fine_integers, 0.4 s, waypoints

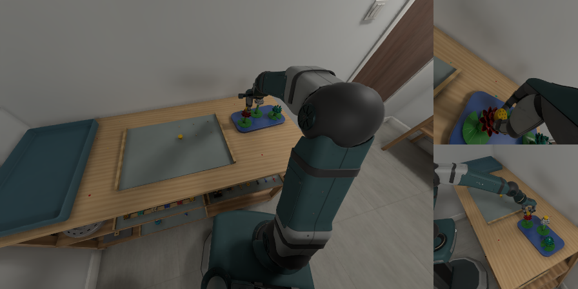R 640 81 125, 0 0 -100, 99 11 0, 10, tips 15 29 125, 15 63 125, 7 45 70. Camera 14 180 616, 60 6 -80, 10 -99 0
64017,8090,12537,-20920,-23407,22,951,1533,2943,12485,1542,6301,12513,651,4489,6960

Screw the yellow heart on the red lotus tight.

64002,8125,12595,-20890,-23408,2,1415,719,2719,12484,2304,6589,12514,649,4484,6879
